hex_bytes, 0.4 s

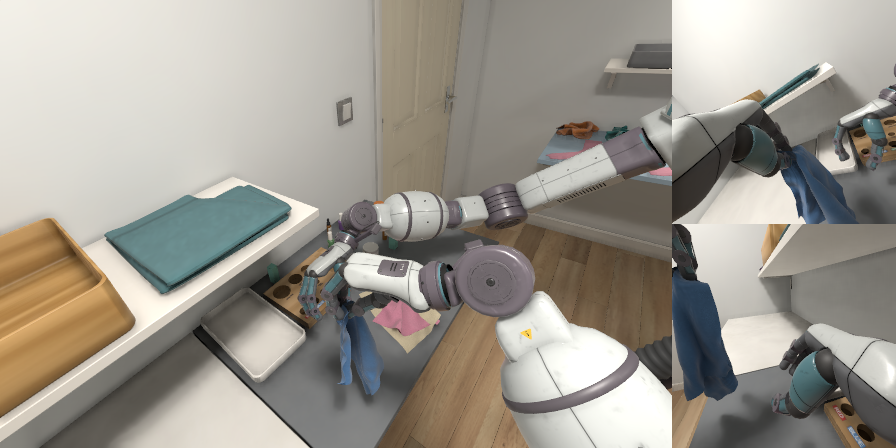R -69 610 516, 5 77 -64, -93 -20 -32, 46, tips 22 25 153, 30 92 154, 6 91 154. L -18 429 365, -45 88 14, 83 47 -31, 0, tips 22 -53 153, 30 -70 156, 6 -67 154. Base. Camera 755, -5 57 82, 100 9 0

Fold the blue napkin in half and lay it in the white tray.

8887C87A07D4A7E93E9BA80080080080080080080080080083B7E47D2708939A98FFF800800800800800800800800800800800800
